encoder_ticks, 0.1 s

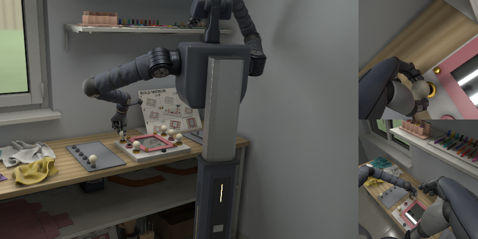R joints 104 28 -33 113 -68 97 -109, 287 -28 1459, -33 38 -87, 76 65 0, 96, tips 15 -12 123, 21 106 124, 4 106 125, -13 107 122, -28 104 102. L joints 46 58 -75 98 41 -59 65, 497 315 843, -23 -6 -97, -94 -23 24, 34, tips 14 -22 125, 24 -71 125, 7 -71 126, -10 -40 66, -21 -40 59. Torso joints 799. Base. Camera -1414 618 1503, 91 -30 -28, -30 -95 5
3227,2363,1674,3334,1278,3155,806,96,15,-12,123,21,106,124,4,106,125,-13,107,122,-28,104,102,2568,2707,1194,3160,2520,1382,2783,34,14,-22,125,24,-71,125,7,-71,126,-10,-40,66,-21,-40,59,799,0,0,2048

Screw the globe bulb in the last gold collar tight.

3227,2362,1673,3334,1278,3154,806,96,15,-12,123,21,106,124,4,106,125,-13,107,122,-28,104,102,2564,2700,1199,3162,2502,1356,2828,17,16,-37,121,23,-65,124,6,-64,123,-10,-41,64,-21,-40,58,799,0,0,2048
